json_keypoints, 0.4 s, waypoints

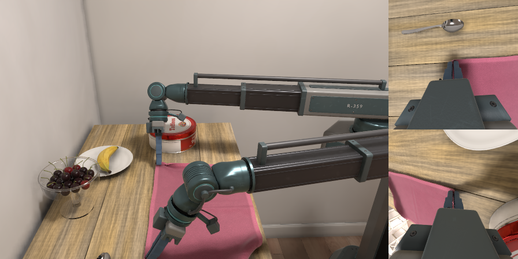R 553 -687 890, 33 32 -89, -63 -63 -46, 3. L 839 -393 892, 35 -32 -88, -69 -72 -1, 3. Camera 1157 42 1499, -65 -61 -46, -68 73 0
{"right": {"points": [512.8, -726.2, 996.5, 560.2, -680.1, 895.6, 545.5, -694.7, 884.8]}, "left": {"points": [797.3, -354.0, 997.4, 831.1, -401.0, 891.7, 847.1, -384.2, 891.9]}}

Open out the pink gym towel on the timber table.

{"right": {"points": [489.9, -720.0, 997.6, 553.1, -705.6, 896.2, 540.8, -719.4, 888.5]}, "left": {"points": [787.1, -377.5, 1000.6, 827.0, -427.0, 898.3, 841.7, -411.5, 898.7]}}
